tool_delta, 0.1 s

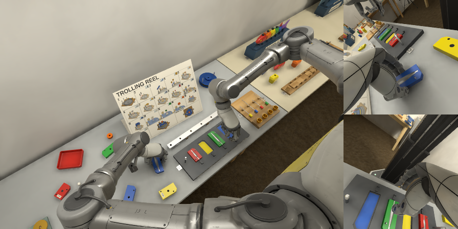R 259 845 504, 0 100 0, 46 0 -89, 50, tips 13 18 134, 26 84 135, 7 83 135, -11 44 71. L -79 933 394, 0 100 0, -93 0 -36, 35, tips 14 -25 134, 26 -75 135, 7 -76 135, -11 -47 60. Base. Camera 952, 0 81 58, 100 1 0

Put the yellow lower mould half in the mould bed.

R535481500499500544501t500500500i500499500m500500500r500500499 L500500500500500500485t498477494i499512497m499512496r500500500 B500500500
